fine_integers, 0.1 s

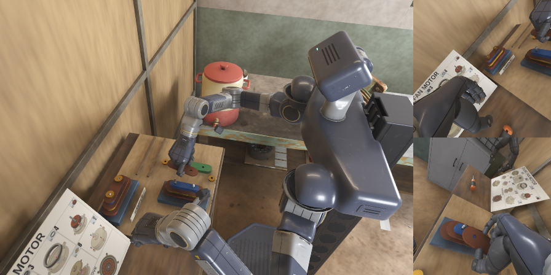R 445 24 139, -1 -1 -100, 24 97 -1, 20, tips 18 24 107, 18 71 108, 6 45 62, -10 43 56, -22 42 51. L 438 333 215, -1 -1 -100, -94 33 0, 40, tips 15 -19 124, 21 -74 126, 4 -74 126, -12 -75 122, -27 -76 110. Base. Camera 269 640 912, 12 -72 -69, -98 -20 4
44517,2429,13938,-3870,-31112,110,1972,1784,2365,10701,1844,7149,10805,619,4525,6248,-1033,4274,5613,-2191,4215,5091,43834,33299,21469,18096,-25582,10,3957,1543,-1911,12439,2059,-7350,12572,379,-7386,12561,-1234,-7453,12214,-2728,-7629,10955,0,0,0

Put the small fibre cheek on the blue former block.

43581,4472,13779,-1825,-31277,-1,437,1977,4274,9894,2058,5267,9888,622,4446,6312,-1067,4241,5594,-2148,4214,5078,43840,33306,21476,18092,-25580,16,4001,1552,-1859,12443,2052,-7427,12574,372,-7364,12560,-1231,-7458,12210,-2716,-7627,10957,0,-6,5
